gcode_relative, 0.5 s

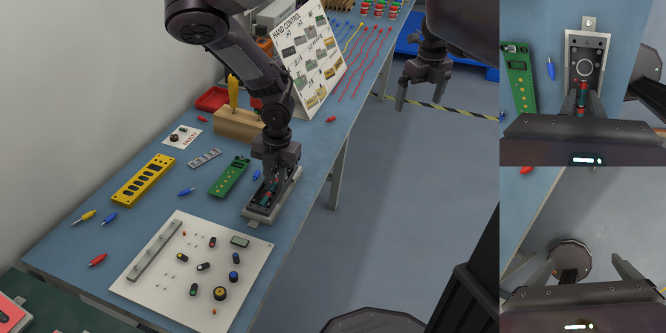R 403 -186 936, 0 0 -100, 0 -100 0, 110. L 360 242 819, 1 0 -100, -70 -71 -1, 26. Base. Camera -353 550 1493, 74 -25 -63, -33 -94 -1

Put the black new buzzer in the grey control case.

T2 G91 G1 X-35.1 Y29.8 Z71.4
